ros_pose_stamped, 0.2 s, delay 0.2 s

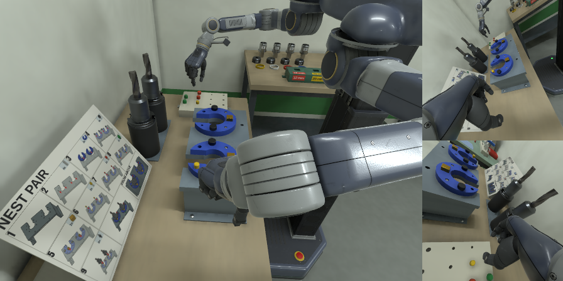R 470 -252 178, 2 1 -100, 50 87 1, 25, tips 15 19 124, 15 75 125, 6 44 74, -10 40 66, -21 39 60. L 344 477 291, 0 0 -100, -34 94 0, 34, tips 15 -13 124, 15 -80 125, 6 -44 74, -10 -40 66, -21 -39 59. Base. Camera 379 738 656, 1 -77 -64, -100 -5 3
right_pose: {position: {x: 0.4699, y: -0.2522, z: 0.1784}, orientation: {x: 0.259, y: 0.966, z: 0.005, w: 0.007}}
right_gripper: {position: 0.0253}
right_thumb: {thumb_x: 0.0152, thumb_y: 0.0188, thumb_z: 0.1242}
right_index: {index_x: 0.0149, index_y: 0.0747, index_z: 0.1253}
right_middle: {middle_x: 0.0064, middle_y: 0.0435, middle_z: 0.0741}
right_ring: {ring_x: -0.0097, ring_y: 0.0399, ring_z: 0.0658}
right_little: {little_x: -0.0215, little_y: 0.0388, little_z: 0.0596}
left_pose: {position: {x: 0.3439, y: 0.4770, z: 0.2911}, orientation: {x: 0.171, y: -0.985, z: 0.001, w: 0.000}}
left_gripper: {position: 0.0336}
left_thumb: {thumb_x: 0.0148, thumb_y: -0.0131, thumb_z: 0.1240}
left_index: {index_x: 0.0149, index_y: -0.0799, index_z: 0.1251}
left_middle: {middle_x: 0.0065, middle_y: -0.0435, middle_z: 0.0744}
left_ring: {ring_x: -0.0101, ring_y: -0.0400, ring_z: 0.0658}
left_little: {little_x: -0.0214, little_y: -0.0388, little_z: 0.0594}
base: {forward: 0.0000, left: 0.0000, turn_left: 0.000}

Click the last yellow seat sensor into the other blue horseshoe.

right_pose: {position: {x: 0.4725, y: -0.2882, z: 0.0973}, orientation: {x: 0.259, y: 0.966, z: 0.000, w: 0.001}}
right_gripper: {position: 0.0251}
right_thumb: {thumb_x: 0.0155, thumb_y: 0.0189, thumb_z: 0.1238}
right_index: {index_x: 0.0148, index_y: 0.0748, index_z: 0.1253}
right_middle: {middle_x: 0.0064, middle_y: 0.0438, middle_z: 0.0735}
right_ring: {ring_x: -0.0097, ring_y: 0.0397, ring_z: 0.0661}
right_little: {little_x: -0.0215, little_y: 0.0386, little_z: 0.0598}
left_pose: {position: {x: 0.3440, y: 0.4771, z: 0.2909}, orientation: {x: 0.171, y: -0.985, z: 0.001, w: 0.000}}
left_gripper: {position: 0.0335}
left_thumb: {thumb_x: 0.0149, thumb_y: -0.0132, thumb_z: 0.1240}
left_index: {index_x: 0.0149, index_y: -0.0800, index_z: 0.1251}
left_middle: {middle_x: 0.0065, middle_y: -0.0436, middle_z: 0.0737}
left_ring: {ring_x: -0.0102, ring_y: -0.0402, ring_z: 0.0652}
left_little: {little_x: -0.0211, little_y: -0.0390, little_z: 0.0586}
